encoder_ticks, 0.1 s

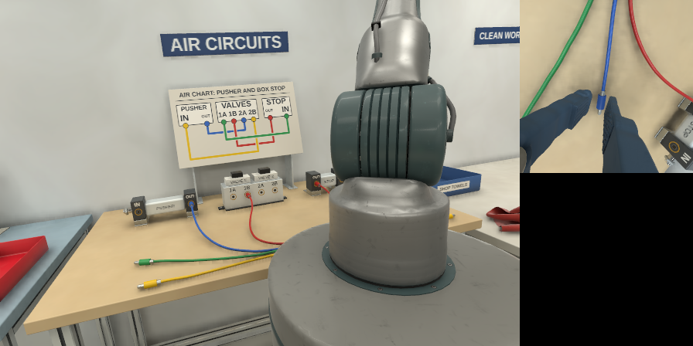R joints 30 39 117 50 21 -15, 517 -199 905, 29 15 -94, 83 44 33, 23. Torso joints 247. Base. Camera -332 178 1230, 97 -3 -24, -5 -100 -8
2387,2486,3380,2622,2288,1879,23,247,0,0,2048

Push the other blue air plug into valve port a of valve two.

2385,2526,3347,2609,2311,1810,23,247,0,0,2048
